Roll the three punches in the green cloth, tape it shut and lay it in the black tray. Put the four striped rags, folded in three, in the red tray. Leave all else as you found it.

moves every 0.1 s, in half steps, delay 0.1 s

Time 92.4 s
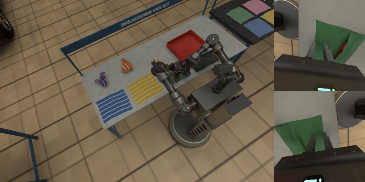C563 R599847464500600500543500410026e644747492 L570847450500600500452499588026e523747425

R498512501 L500512500
R500510500 L499508498
R500508500 L502506499
hold
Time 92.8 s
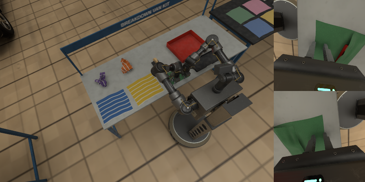C563 R599849465500600500543500410026e644749493 L570849450501600500453500588026e522749426

hold
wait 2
R500502500 L500502500
R500504500 L500504500
R500506500 L500506500
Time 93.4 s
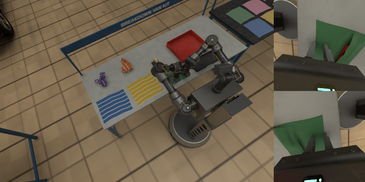C563 R599850465500600500543500410026e644749493 L571849450501600500453500588026e522750426

L500506500
hold
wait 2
R501504502500500500497 L498506501498500501497
R499504503
